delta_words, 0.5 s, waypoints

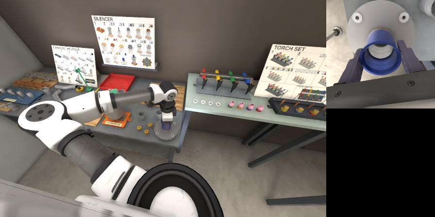R 18 512 345, 0 100 -1, -3 1 100, 56. Base. Head 11 49. Camera 610, 0 75 66, 100 0 0

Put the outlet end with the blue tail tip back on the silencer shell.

R left 16 up 113 away 6 tipaway 0 close 10 B500500500 E500500
